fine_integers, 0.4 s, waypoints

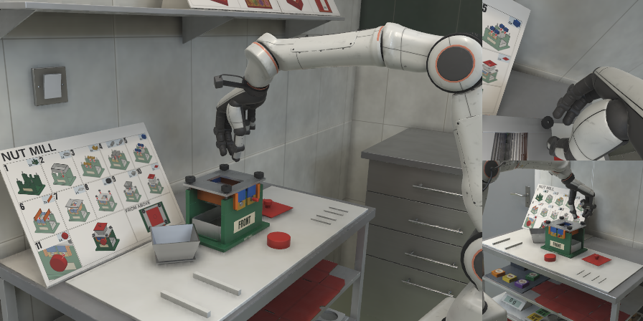R 718 61 208, 3 -2 -100, 95 -31 3, 31, tips 22 40 177, 34 93 178, 9 93 178, -14 57 94, -30 55 85. Base. Camera -190 907 530, 69 -67 -27, -69 -72 2
71820,6139,20771,25200,18195,189,3143,2193,3989,17653,3377,9272,17765,879,9253,17751,-1439,5725,9390,-3027,5522,8493,0,0,0

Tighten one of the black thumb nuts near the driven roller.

69391,5571,20978,20499,23482,504,3142,2178,3936,17666,3382,9259,17812,879,9243,17732,-1449,5759,9358,-2979,5530,8497,-4,-10,1
